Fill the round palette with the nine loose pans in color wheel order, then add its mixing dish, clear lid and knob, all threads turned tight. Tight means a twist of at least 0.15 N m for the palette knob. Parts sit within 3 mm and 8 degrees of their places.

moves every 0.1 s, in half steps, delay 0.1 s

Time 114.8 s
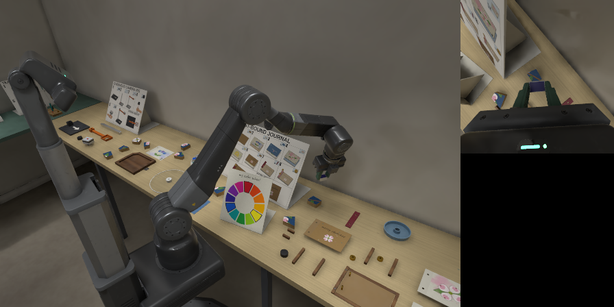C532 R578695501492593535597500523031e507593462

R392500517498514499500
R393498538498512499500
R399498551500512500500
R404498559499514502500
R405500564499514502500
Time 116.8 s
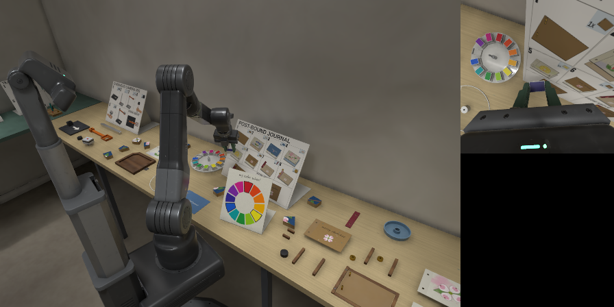C532 R483696569510594533596500471031e450578485

R423500577502512501500
R422498579502512501500
R422498579500514500500
R420498578500514500500
R421500576502514501500
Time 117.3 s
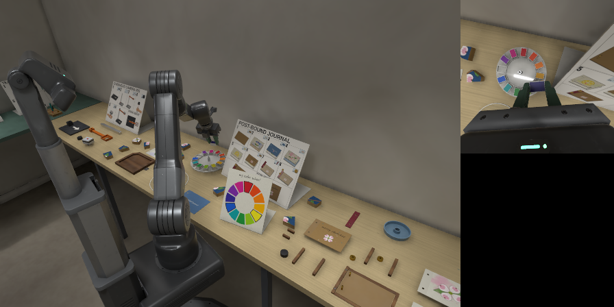C532 R462696590515594532591499459031e439586497

R423502577502514501500
R425516574502514501500
R430536570500512500500
R442562558501512498500
R458586542503514499500
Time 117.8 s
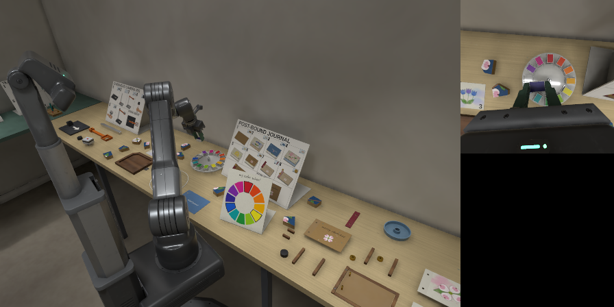C532 R442701610519594529586499448031e428599511

R473592526502512501500
R488584512502510501500
R495566504502508501500
R498544499502506501500
R499522497
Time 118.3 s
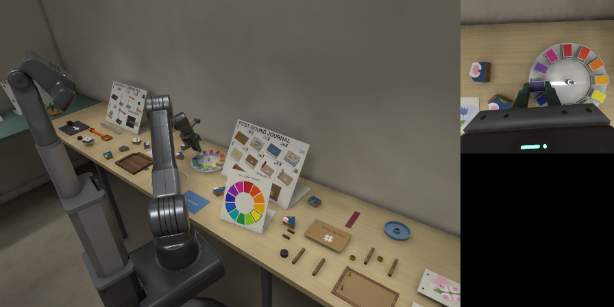C532 R437723616521594528580500440031e423616522

R499508497
R499500497
hold
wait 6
R502498497
hold
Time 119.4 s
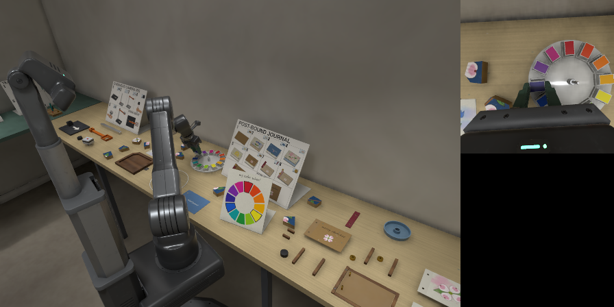C532 R437725616521594528579500439031e422618523

hold
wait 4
R501506498
R503516499500502500500
R503520499
R501514498
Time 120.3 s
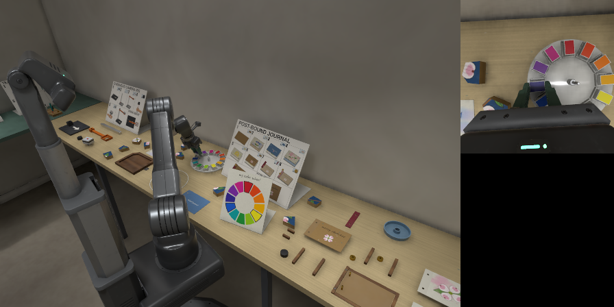C532 R438727616522594528579500439031e422619524

R499510497
R499510497
hold
hold
hold
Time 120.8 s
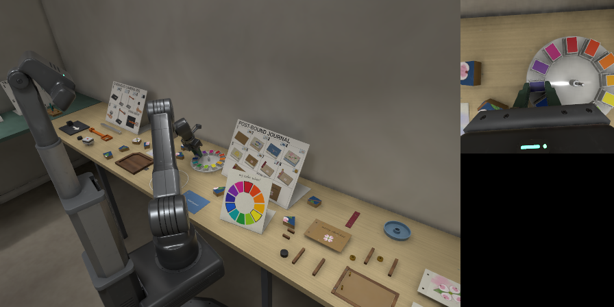C532 R438730616522593528579500439031e422621525

R501500498500500500512
hold
hold
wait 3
R499484497
R499462497
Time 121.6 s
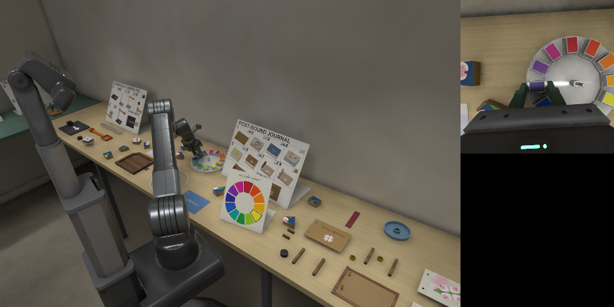C532 R438730616522594528579500439043e422621525

R501434494500502500500
R506408490499506502500
R516394481499508502500
R529396471497510501500
R544412454497510501500
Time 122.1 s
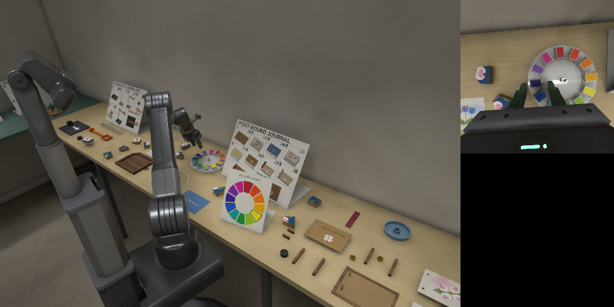C532 R439712614522594527577500436043e424610519

R560434438499508502500
R572460427500508500500
R578482421498508499500
R578494421497508501500
R579498419499508502500
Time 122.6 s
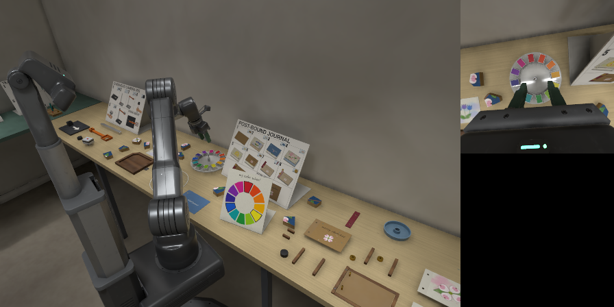C532 R456697598523594524571500430043e433594506

R579498419499510502500
R579498419497510501500
R579498419497508501500
R580498417499508502500
R580498417499510502500
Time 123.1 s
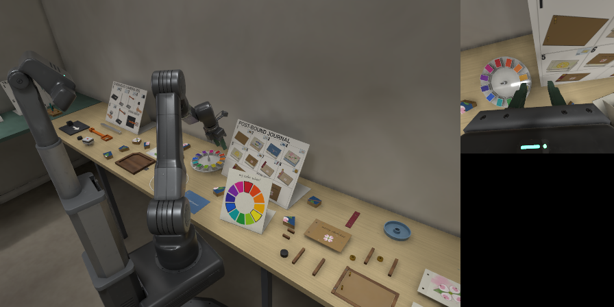C532 R477697577524595521566500425043e443584496

R579498419498510499500
R579498419498508499500
R579498419499508502500
R579498419499508502500
R581498420497508501500
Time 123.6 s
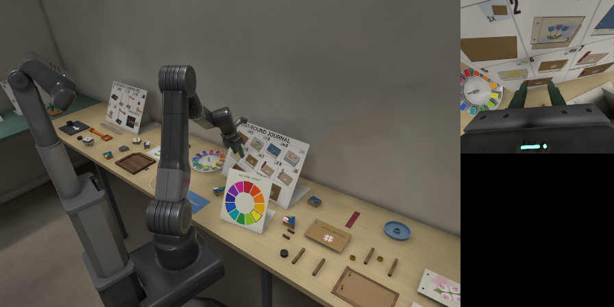C532 R498697556524595518560500420043e453579486

R581498420497510501500
R579498419499510502500
R581498420500508500500
R581498420498508499500
R581498420497510501500
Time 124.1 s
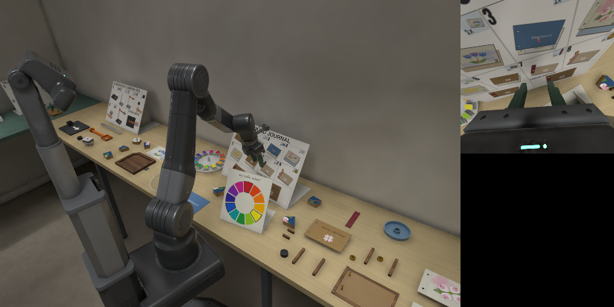C532 R520697535524596516553500415043e463576477

R581498423499510502500
R583498424500508500500
R581498423498508499500
R583498424497508501500
R582498426499510502500
